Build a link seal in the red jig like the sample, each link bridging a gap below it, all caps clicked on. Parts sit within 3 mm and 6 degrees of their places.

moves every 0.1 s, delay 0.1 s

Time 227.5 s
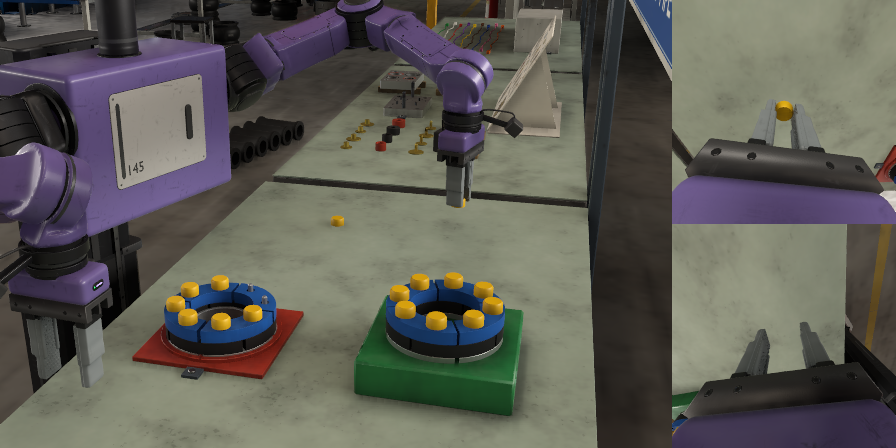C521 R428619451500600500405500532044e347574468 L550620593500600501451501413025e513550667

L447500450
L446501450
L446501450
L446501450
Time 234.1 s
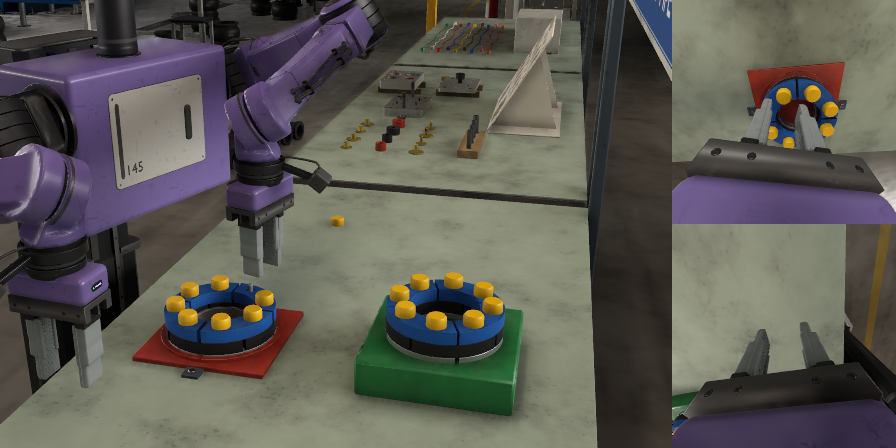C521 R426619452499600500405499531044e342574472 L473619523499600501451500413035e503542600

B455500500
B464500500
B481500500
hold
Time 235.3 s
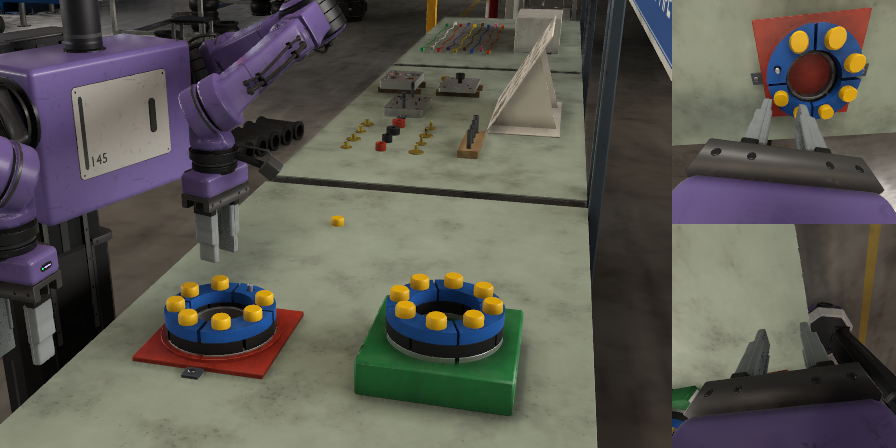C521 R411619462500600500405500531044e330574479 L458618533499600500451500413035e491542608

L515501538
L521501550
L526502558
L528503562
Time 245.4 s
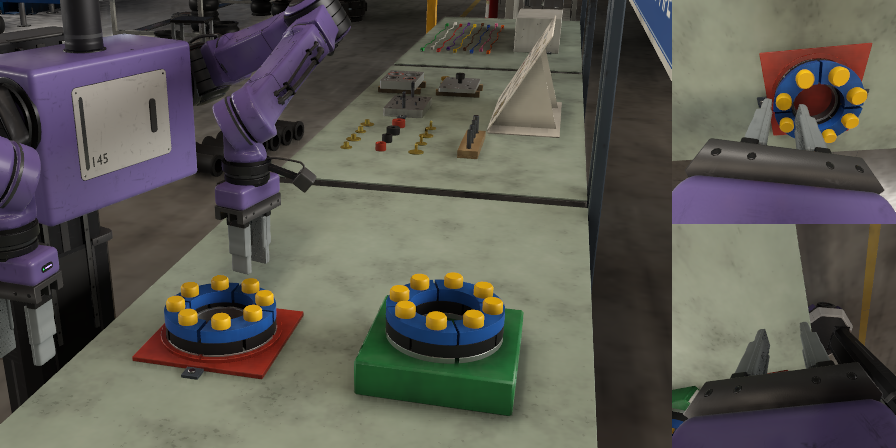C521 R411619462500600500405500531044e330574479 L470617532500600499451500413052e492540612

L520456539501500500526
L527470551
L530481557e512488560
L530488556e510492560
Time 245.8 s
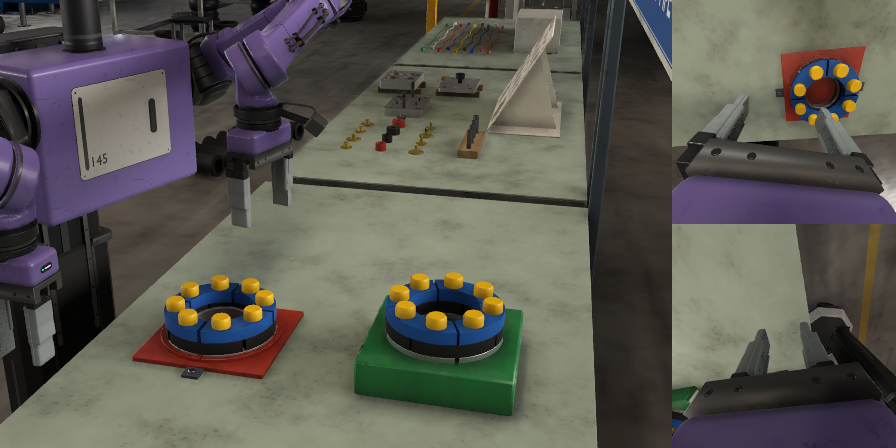C521 R411619462500600500405500531044e330574479 L476603544500600500451500413094e495533628

L524492547
L518495535
L510498521
L505499510
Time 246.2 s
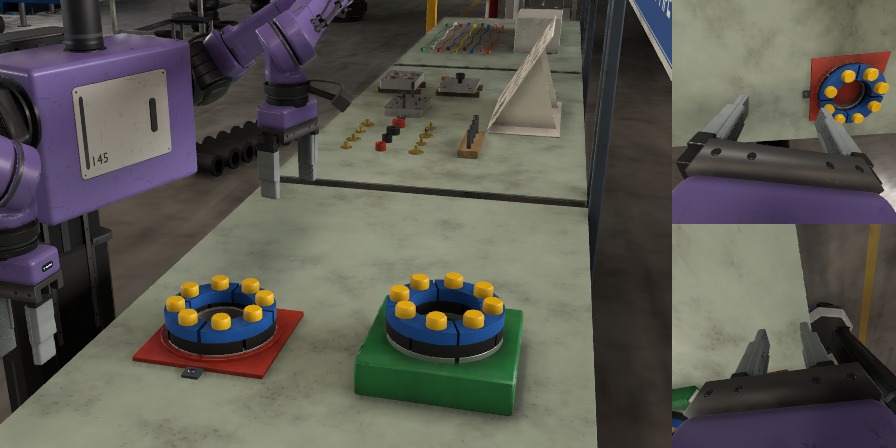C521 R412619462500600500405500531044e330574479 L483600558500600500451500413094e496532640

hold
hold
hold
hold
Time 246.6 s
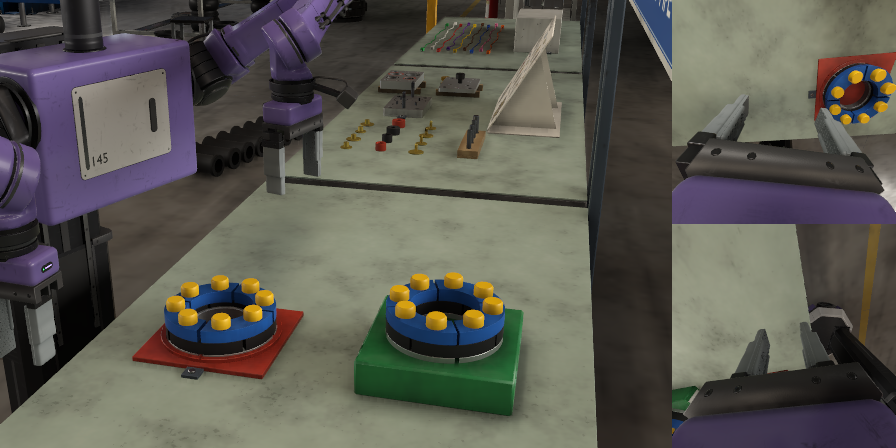C521 R411619462500600500405500531044e330574479 L485599561500600500451500413094e496532643

hold
hold
hold
hold
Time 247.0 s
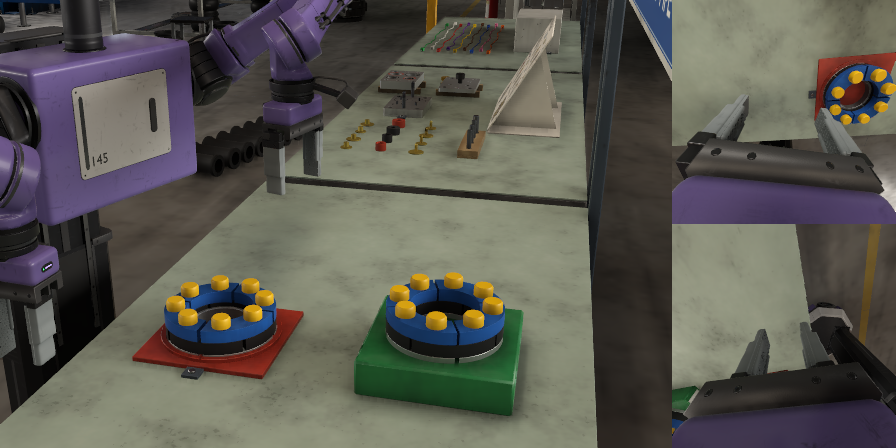C521 R411619462500600500405500531044e330574479 L485599561500600500451500413094e496532643

hold
hold
hold
hold
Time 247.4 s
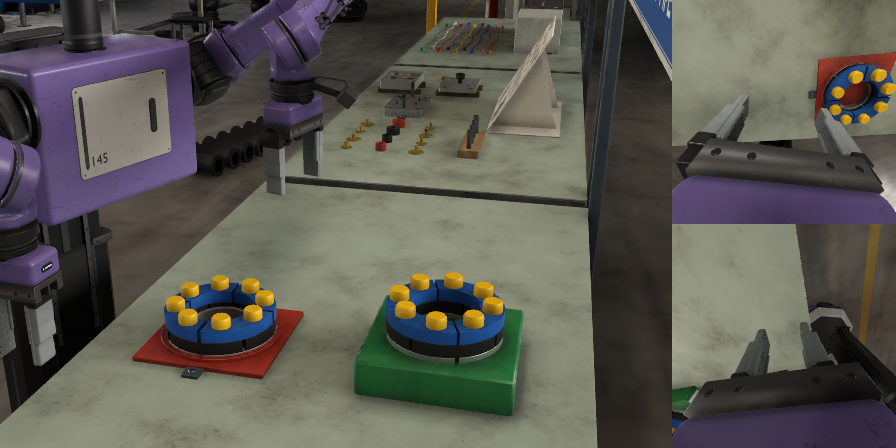C521 R411619462500600500405500531044e330574479 L485599561500600500451500413094e496532643

done
